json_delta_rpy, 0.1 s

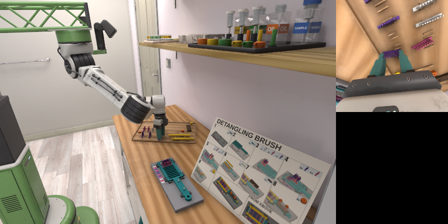R 703 2 31, 0 0 -100, 66 75 0, 38. Base. Camera 412 -997 620, 30 87 -38, 94 -34 -4

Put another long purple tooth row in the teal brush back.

{"arm": {"position": {"x": 0.0, "y": 0.0, "z": 1.2}, "grip": 0.35}}
